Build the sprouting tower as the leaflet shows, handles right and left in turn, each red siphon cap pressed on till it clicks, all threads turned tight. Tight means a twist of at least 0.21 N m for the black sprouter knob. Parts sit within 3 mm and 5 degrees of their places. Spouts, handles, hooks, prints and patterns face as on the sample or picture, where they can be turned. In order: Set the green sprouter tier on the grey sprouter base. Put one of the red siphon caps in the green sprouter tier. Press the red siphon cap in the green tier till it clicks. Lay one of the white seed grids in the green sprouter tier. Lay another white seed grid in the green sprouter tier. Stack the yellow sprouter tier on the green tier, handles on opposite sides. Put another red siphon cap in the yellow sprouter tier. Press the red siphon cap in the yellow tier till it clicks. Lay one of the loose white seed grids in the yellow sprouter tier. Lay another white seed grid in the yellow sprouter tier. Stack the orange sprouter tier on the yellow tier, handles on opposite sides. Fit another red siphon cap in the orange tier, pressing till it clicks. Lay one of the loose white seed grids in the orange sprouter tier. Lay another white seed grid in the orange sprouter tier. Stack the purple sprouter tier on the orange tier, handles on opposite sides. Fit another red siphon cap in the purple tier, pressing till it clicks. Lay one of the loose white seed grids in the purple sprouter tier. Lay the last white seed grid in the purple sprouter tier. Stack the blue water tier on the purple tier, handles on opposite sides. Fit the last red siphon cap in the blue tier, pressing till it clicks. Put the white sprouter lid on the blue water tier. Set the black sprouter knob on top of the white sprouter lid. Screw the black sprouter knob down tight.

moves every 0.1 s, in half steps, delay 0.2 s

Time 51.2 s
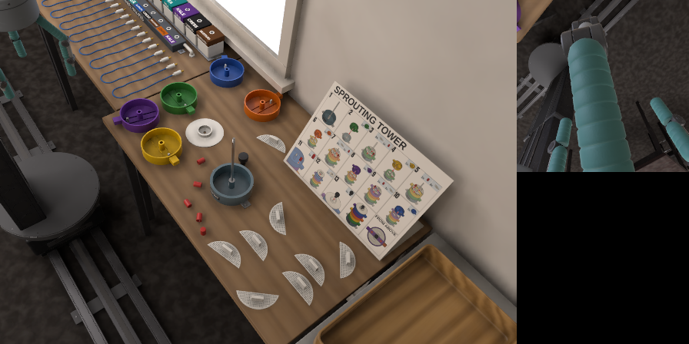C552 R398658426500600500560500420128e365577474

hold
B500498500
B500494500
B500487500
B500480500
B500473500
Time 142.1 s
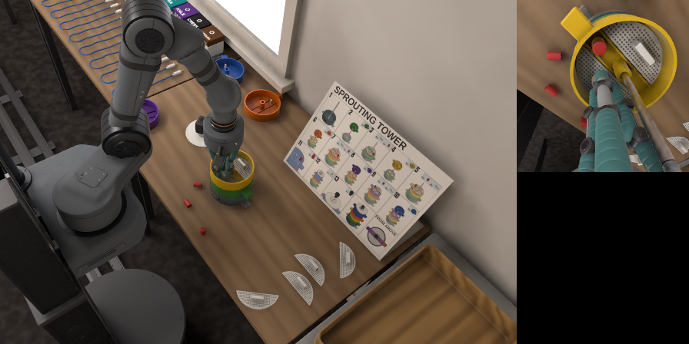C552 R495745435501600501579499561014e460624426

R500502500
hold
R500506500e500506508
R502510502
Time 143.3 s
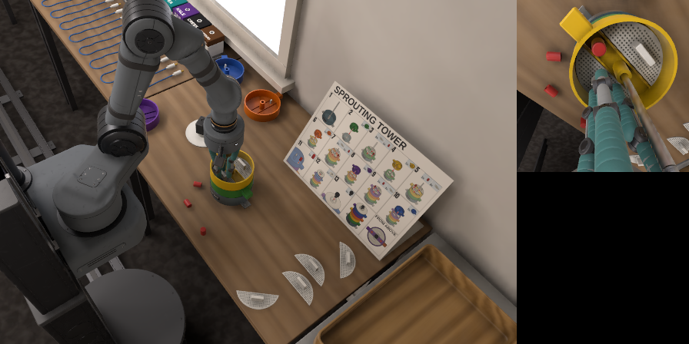C552 R495746435500600501579499561020e460625427

R500488500
R500478500e474496500
R500466500e466494500
R498456500e464492496
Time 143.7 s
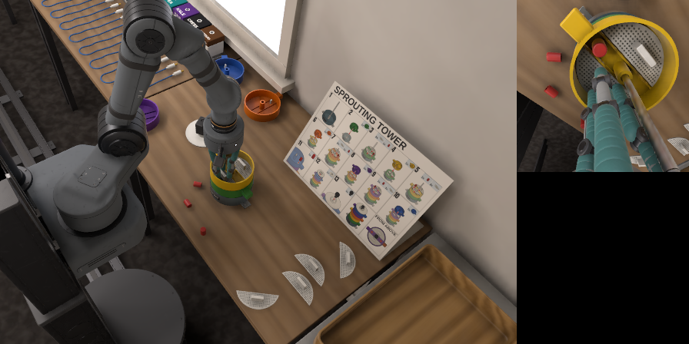C552 R495745435500600501579499561021e459624427

R500450498
R488448504
R464450516
R452468538500512502500
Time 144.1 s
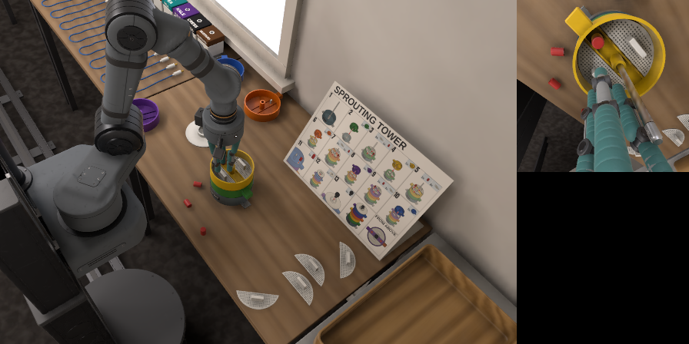C552 R495736435501600501579499561021e451622426

R458496566500534502500
R488520586500554502500
R522534594500570502500
R546538594500578502500
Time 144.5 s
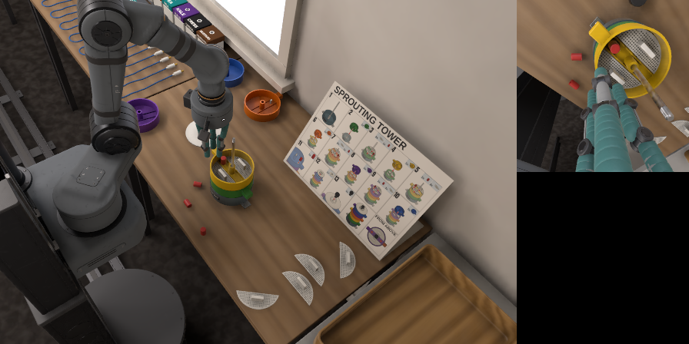C552 R487729443501600501586499552021e441621427

R558538592502580500500
R564538592502580500500
R566536590502580500500
R568536588502580498500
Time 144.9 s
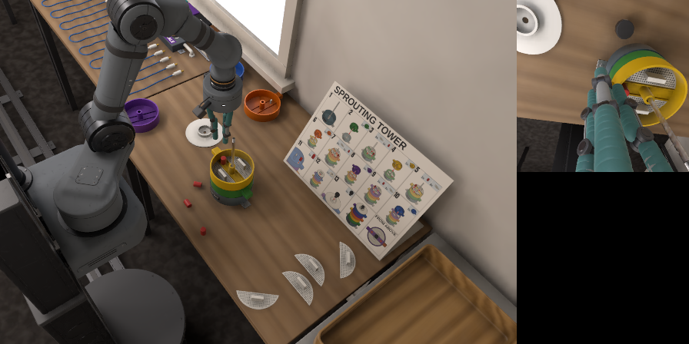C552 R495737462500600500600500499021e453627440

R568536586504578498500
R566536588504578498500
R568538588502580498500
R568538586502578498500
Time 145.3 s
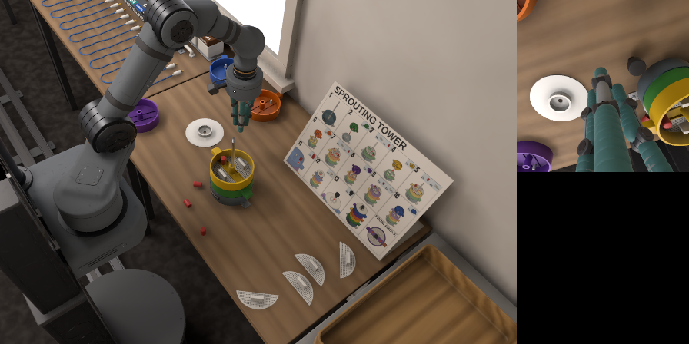C552 R508745481499600499583500444021e468639453

R568536584502576498500
R558530570504564498500
R542522552504548498500
R526512530502528498500
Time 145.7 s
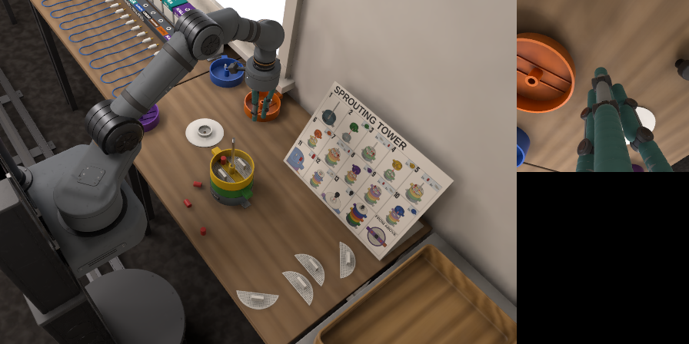C552 R522752500499600499539499408021e480657465

R514504514502512498500
hold
hold
hold
